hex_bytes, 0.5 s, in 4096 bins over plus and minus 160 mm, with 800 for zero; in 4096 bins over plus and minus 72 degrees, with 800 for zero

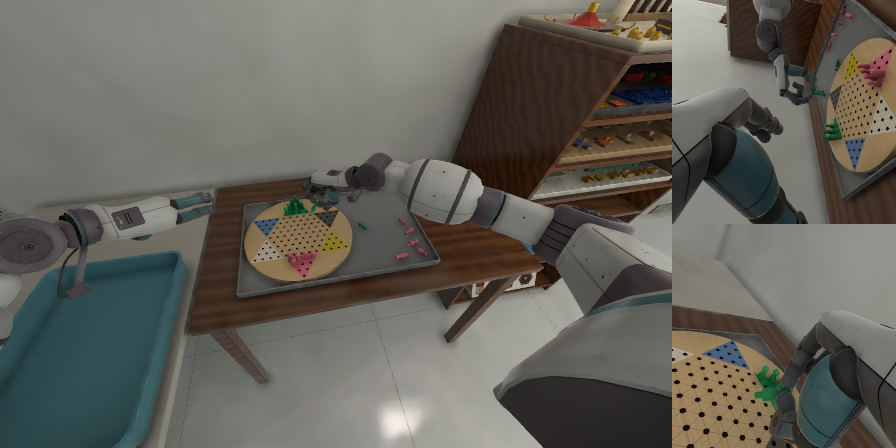R -67 558 627, -32 94 9, -79 -32 52, 0, tips 25 43 133, 27 70 136, 9 56 78. L -373 418 422, -11 66 75, -92 21 -32, 119, tips 21 14 152, 30 -130 154, 6 -130 154. Base. Camera 684, 0 72 69, 100 0 0

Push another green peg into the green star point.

7E1B529167CA6D1401FFF800800800800800800800800800800800800800800800000800800800800800800800800800800800800
